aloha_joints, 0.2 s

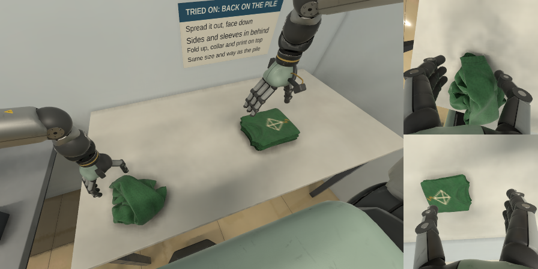R joints -22 136 20 112 -63 35 47, 472 -382 281, 0 0 -100, 0 100 0, 126, tips 0 -75 145, 23 74 147, 0 74 147, -23 74 147. L joints 108 39 -127 111 -60 4 -86, 484 215 64, 0 -1 -100, 42 -91 1, 94, tips 0 57 145, 23 -55 147, 0 -55 147, -23 -55 147. Torso joints 724. Base. Head -18 50. Camera 128 -25 646, 61 -20 -77, -31 -95 0
[1.882, 0.674, -2.219, 1.943, -1.054, 0.066, -1.504, 0.75, 0.000, 0.057, 0.145, 0.023, -0.055, 0.147, 0.000, -0.055, 0.147, -0.023, -0.055, 0.147, -0.384, 2.376, 0.344, 1.947, -1.098, 0.608, 0.828, 1.00, 0.000, -0.075, 0.145, 0.023, 0.074, 0.147, 0.000, 0.074, 0.147, -0.023, 0.074, 0.147, 0.724, 0.000, 0.000, 0.000, -0.319, 0.875]

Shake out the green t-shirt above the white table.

[1.805, 0.679, -2.190, 1.919, -1.053, 0.013, -1.524, 0.75, 0.000, 0.058, 0.145, 0.023, -0.056, 0.147, 0.000, -0.056, 0.147, -0.023, -0.056, 0.147, -0.386, 2.374, 0.343, 1.949, -1.096, 0.605, 0.829, 1.00, 0.000, -0.075, 0.145, 0.023, 0.074, 0.147, 0.000, 0.074, 0.147, -0.023, 0.074, 0.147, 0.725, 0.000, 0.000, 0.000, -0.319, 0.875]
